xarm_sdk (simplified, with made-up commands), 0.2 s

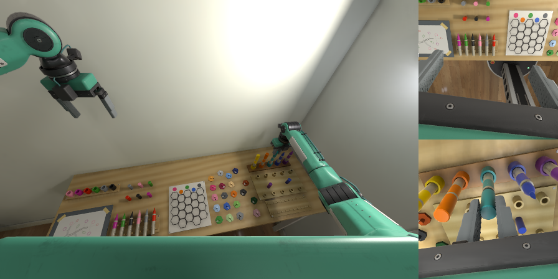R 665 -418 156, 0 0 -100, 17 -98 0, 19. L 502 366 599, 0 0 -100, 0 -100 0, 110. Base. Head 0 49. Camera 134 0 902, 65 0 -76, 0 -100 0
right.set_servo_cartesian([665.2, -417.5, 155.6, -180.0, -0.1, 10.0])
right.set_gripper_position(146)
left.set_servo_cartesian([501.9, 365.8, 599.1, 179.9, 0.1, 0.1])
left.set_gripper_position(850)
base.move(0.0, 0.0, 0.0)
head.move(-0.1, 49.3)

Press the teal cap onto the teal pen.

right.set_servo_cartesian([663.7, -417.2, 142.6, -179.9, 0.2, 9.8])
right.set_gripper_position(69)
left.set_servo_cartesian([501.6, 365.7, 599.2, 179.9, 0.1, 0.1])
base.move(0.0, -0.1, 0.0)
